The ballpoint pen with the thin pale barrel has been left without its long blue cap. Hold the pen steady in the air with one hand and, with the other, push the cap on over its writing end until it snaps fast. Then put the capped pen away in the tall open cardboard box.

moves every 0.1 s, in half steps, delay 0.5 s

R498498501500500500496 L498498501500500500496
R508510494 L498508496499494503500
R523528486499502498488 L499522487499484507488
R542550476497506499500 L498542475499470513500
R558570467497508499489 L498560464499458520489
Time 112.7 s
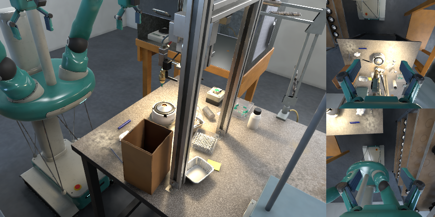C538 R399576443500600500438500422096e342555465 L469586502500600500562500578096e429561551

R566582460498508496500 L498568460498454520500
R568584459498508496489 L498570460496452521489
R566582462497510497500 L497570460497452523500
R568584461497510497488 L497568462497452523489
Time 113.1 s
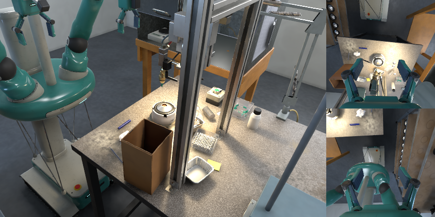C538 R403580441501600500437500422084e343556464 L469590500496600499555503584084e430561551

R568584459497508497500 L498568460496452521500
R568584459496508495488 L497568460496452521489
R566582462496508495500 L497570460496452521500
R568582461496508495489 L497568460496452521490
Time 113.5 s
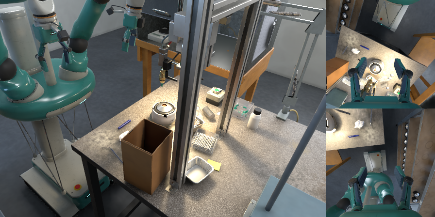C538 R417599432502600498432500427068e351559460 L468606491481598494521510597068e434565549

R568582459497508497500 L498568460498452520500
R568584459497510497490 L498568460498452520490
R568584459496508495500 L498570460496452521500
R566582462496508495495 L498572460496452521493
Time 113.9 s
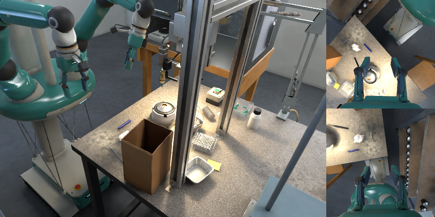C538 R433618423503600496427500431051e363567454 L468622482469593482482513598052e439569547

R560580467497508497500 L498576460497458519500
R549582471 L499582461497466514500
R536580477497502497500 L500582468498478510500
R528576484 L498576475
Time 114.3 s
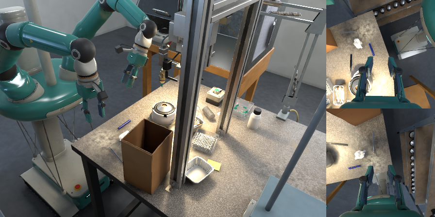C538 R448638414504600494423500436036e378580449 L468638472463587468446508584037e443573546

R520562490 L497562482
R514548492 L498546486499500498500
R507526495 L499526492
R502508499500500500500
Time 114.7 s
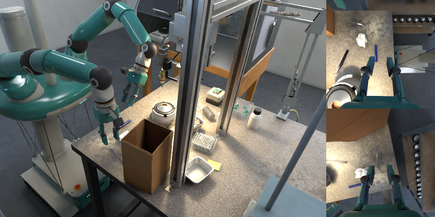C538 R460657407505600492420500440033e393601446 L468656463463581455423500564032e448579543

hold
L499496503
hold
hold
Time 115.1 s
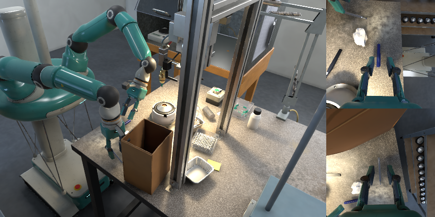C538 R464671404506599492420500440033e398616446 L468670459463581454422500563032e452586537

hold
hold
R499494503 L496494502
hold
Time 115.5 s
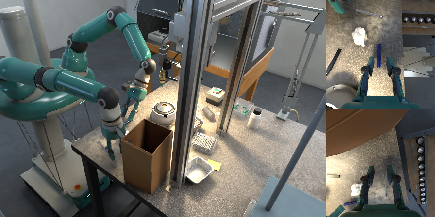C538 R464671404506599492420500440033e399619447 L468670459463581454422500563032e452587537

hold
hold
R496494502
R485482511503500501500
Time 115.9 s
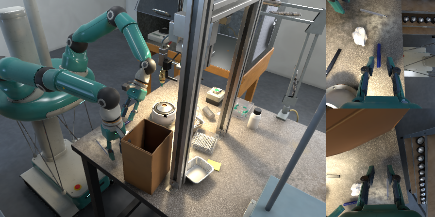C538 R464671404506599492420500440033e399619447 L468670459463581454422500563032e452587537

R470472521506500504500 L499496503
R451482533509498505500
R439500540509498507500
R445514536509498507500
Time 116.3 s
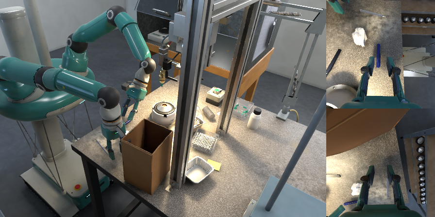C538 R464671404506599492420500440033e399619447 L467670459463581454422500563032e452586537

R465520525507498506500
R484514513
hold
L498496501
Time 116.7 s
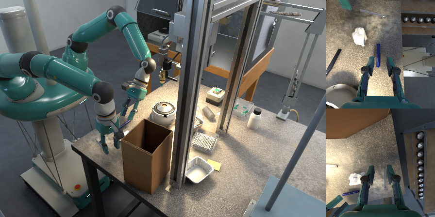C538 R456668410503600496420500440033e392603444 L467670459463581454422500563032e452586537

hold
R498498501
R498500501 L502502499500498500500
R498504501 L502506499
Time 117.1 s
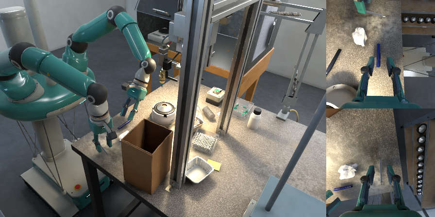C538 R450671414500600500421500439033e386595443 L468670459463581454422500563032e452586537

R499508503500502500500 L504506498
R499508503 L504506498
R499506503 L502508499
R498504501 L500508500
